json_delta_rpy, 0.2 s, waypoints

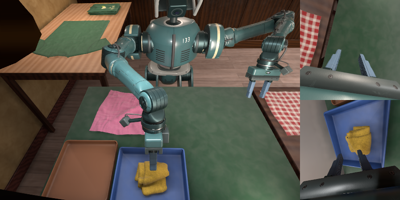R 677 -83 945, 39 -1 -92, -92 -7 -39, 41. L 366 352 935, 34 -4 -94, 6 -100 7, 50. Base. Camera 891 -64 1448, -69 -6 -73, -5 100 -3

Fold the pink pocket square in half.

{"right": {"position": {"x": -30.7, "y": -10.0, "z": -3.4}, "rotation": {"roll": -0.6, "pitch": 2.5, "yaw": 8.7}, "grip": 0.40}, "left": {"position": {"x": -1.7, "y": -12.8, "z": -11.3}, "rotation": {"roll": -8.6, "pitch": 1.5, "yaw": 1.8}, "grip": 0.48}, "base": {"forward": -0.2, "left": 0.0, "turn_left": 0.0}}
